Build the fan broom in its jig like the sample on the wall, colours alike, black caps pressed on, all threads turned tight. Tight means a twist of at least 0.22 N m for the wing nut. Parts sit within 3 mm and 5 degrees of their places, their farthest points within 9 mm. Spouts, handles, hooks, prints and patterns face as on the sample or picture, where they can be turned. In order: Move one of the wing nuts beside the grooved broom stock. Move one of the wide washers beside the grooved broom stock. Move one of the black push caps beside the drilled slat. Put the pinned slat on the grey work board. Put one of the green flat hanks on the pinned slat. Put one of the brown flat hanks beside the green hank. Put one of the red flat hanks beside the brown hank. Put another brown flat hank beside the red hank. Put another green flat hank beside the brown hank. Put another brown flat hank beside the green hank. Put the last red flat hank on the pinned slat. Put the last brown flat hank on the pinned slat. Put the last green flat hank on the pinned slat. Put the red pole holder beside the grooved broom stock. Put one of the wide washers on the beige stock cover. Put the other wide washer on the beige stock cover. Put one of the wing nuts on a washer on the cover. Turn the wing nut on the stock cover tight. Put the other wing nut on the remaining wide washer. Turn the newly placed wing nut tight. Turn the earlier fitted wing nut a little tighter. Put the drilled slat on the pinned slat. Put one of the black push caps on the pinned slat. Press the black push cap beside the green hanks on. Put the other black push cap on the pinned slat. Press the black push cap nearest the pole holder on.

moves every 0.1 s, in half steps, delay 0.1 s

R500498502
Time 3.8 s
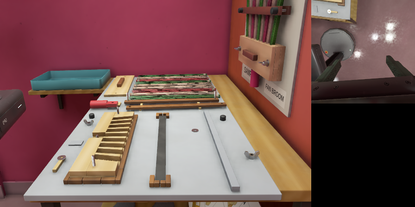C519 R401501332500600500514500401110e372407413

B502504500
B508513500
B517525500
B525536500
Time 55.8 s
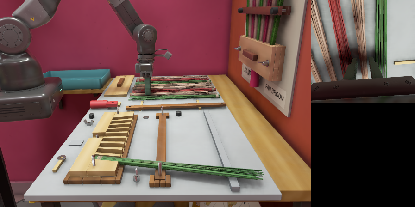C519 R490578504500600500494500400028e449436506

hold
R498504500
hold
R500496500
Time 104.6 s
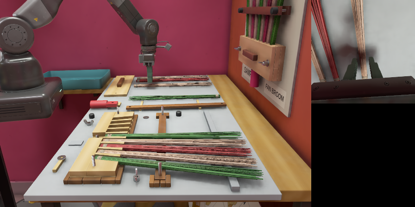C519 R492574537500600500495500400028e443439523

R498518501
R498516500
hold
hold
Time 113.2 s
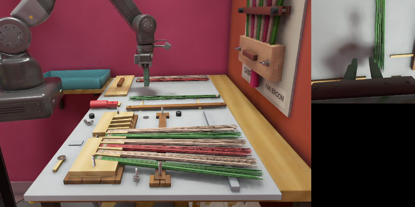C519 R490569512499600499496499400028e442431510

R507500621
R507500619502500499500
R506502617
R507502611502502499500
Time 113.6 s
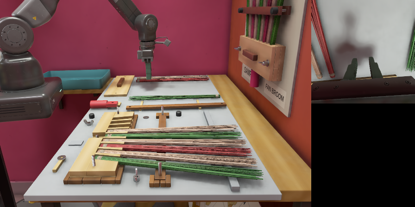C519 R491569538500600499496499400028e439436523

R505508594
R504514573
R502518548
R499520527
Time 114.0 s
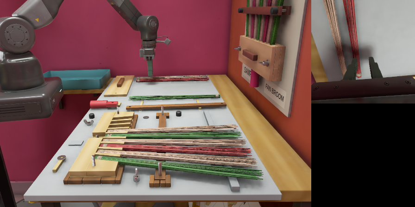C519 R493572557500600500495500400028e439442532

R500512508
hold
R499498498
hold
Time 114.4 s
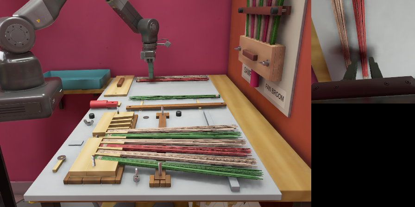C519 R493574559500600500495500400028e440444534

hold
hold
R499498496
hold
R499498496
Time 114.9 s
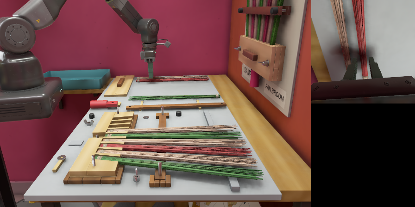C519 R493574559500600500495500400028e440443533

hold
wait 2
R498506500
R500516500
R500518500
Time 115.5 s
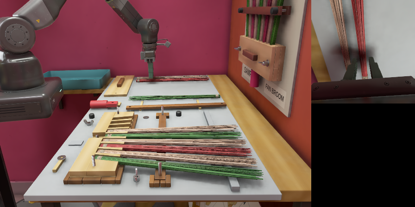C519 R493575559500600500495500400028e441445534

R499514498
R497508497
hold
hold
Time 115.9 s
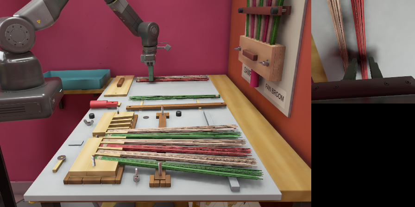C519 R493578559500600500495500400028e441446535

hold
R500498498500500500472
hold
hold
hold
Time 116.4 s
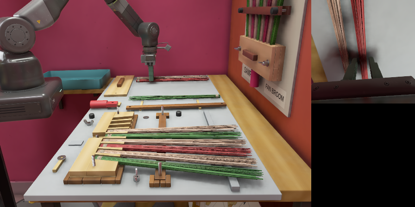C519 R493578559500600500495500400024e442446535

hold
hold
R499490498
R499472498
R498452485
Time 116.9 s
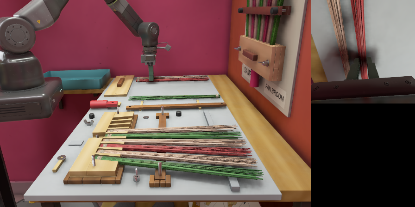C519 R493577559500600500495500400018e441445534

R495436462
R493440428500498500500
R491460395
R490480376500498500500
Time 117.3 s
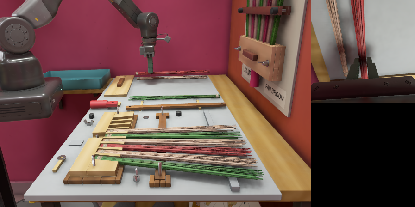C519 R492565549500600500496500400018e437434523

R491492370
R489496370498498500500
R489498370498496500500
R489498370
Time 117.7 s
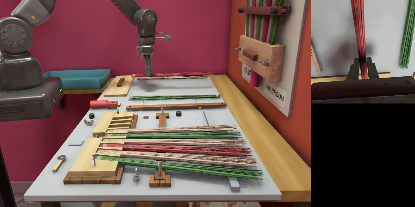C519 R490564521500600500497500400018e438428509

R489498370
R491498372498498500500
R491500372
R489500370498496500500
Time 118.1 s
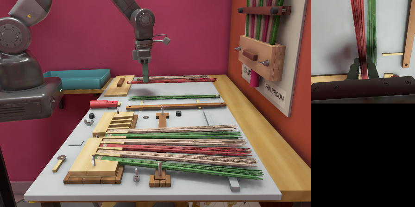C519 R488564494500600500499500400018e440426494

R489498370
R491498372
R491498372500498500500
R491498370
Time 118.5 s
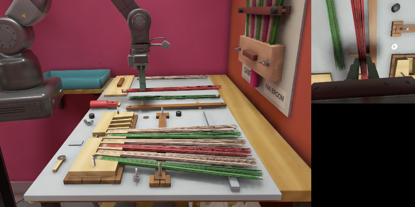C519 R486564466500600500501500400018e442425478

R491498370499498498500
R491498372499496498500
R490498376
R493504389
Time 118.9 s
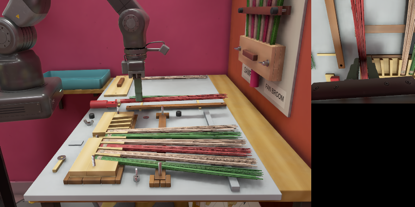C519 R484564438501600501503501400018e442427462

R493512405498498500500
R494518433
R497524464
R499522487
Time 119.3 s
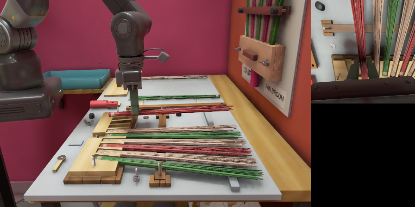C519 R482567420501600501504501400018e444431452

R500512498498500500500
hold
hold
hold
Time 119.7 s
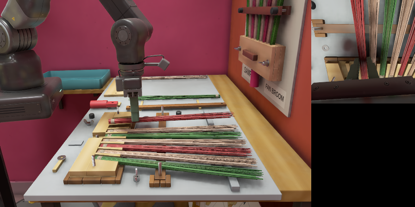C519 R483570419500600500504500400018e445432451

hold
hold
R497498505
hold
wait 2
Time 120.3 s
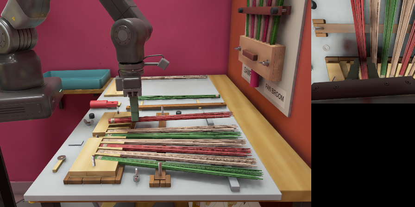C519 R483570420500600500504500400018e445432452

R500504502500500502500
R501508502499500504500
R502512500499500504500
R500510500
R498510501
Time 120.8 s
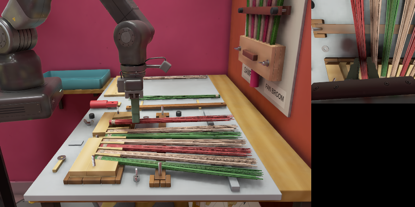C519 R483572420498600500504500400018e448434451

R498510501
hold
R498502501
hold
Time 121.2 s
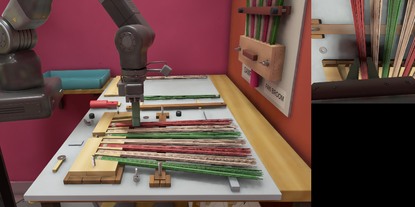C519 R483574420498600500504500400018e449435451

hold
R498498501500500500510
hold
hold
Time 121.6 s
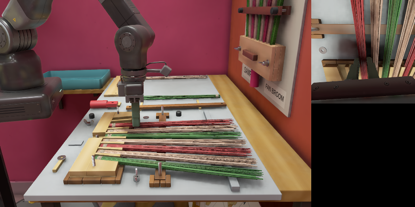C519 R483574420498600500504500400020e449435451

hold
R498496501
R498490501
R499484506
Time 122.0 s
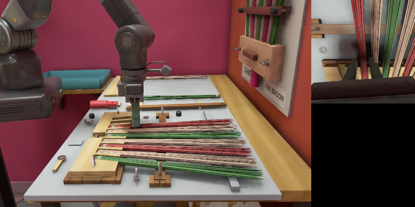C519 R483573420498600500504500400028e448435451

R500480531
R501478562
R503482594500502500500
R504490614
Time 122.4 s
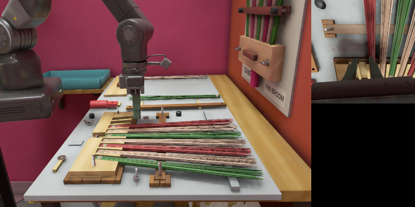C519 R484569432498600500504500400028e447431459

R506496625500502498500
R506498625500502498500
R506498625
R506498625502502500500
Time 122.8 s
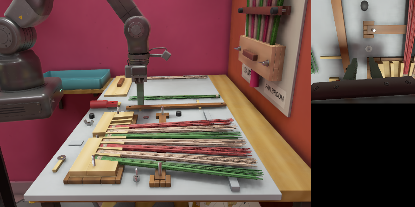C519 R486569458498600499502499400028e446429476

R508498626502504499500
R508498626
R506498625
R506500625500502500500
